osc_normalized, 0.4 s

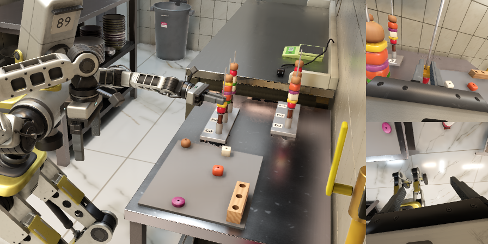R 277 -293 276, 0 0 -100, 0 -100 0, 110. L 579 306 154, 96 -28 -6, -28 -96 -1, 16. Base. Camera 603 -1158 812, -10 88 -46, 99 14 5

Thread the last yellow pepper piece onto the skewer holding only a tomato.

[0.000, 0.000, 0.000, 0.000, 0.000, 0.000, -1.00, -0.001, 0.000, -0.025, 0.000, 0.000, 0.000, 0.71, 0.000, 0.000, 0.000]
